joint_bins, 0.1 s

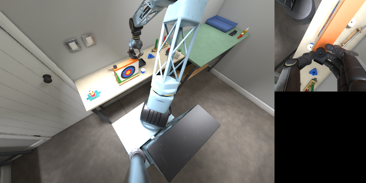R joints 55 27 36 110 -19 49 -37, 607 -261 257, 2 1 -100, 88 47 3, 30, tips 0 -27 176, 30 24 178, 0 27 179, -30 24 178. Torso joints 680. Base. Camera -6 164 864, 40 -29 -87, -59 -81 0

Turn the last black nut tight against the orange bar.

128 128 128 128 128 128 128 27 128 137 125 128 124 127 128 123 126 128 124 127 128 128 128 128
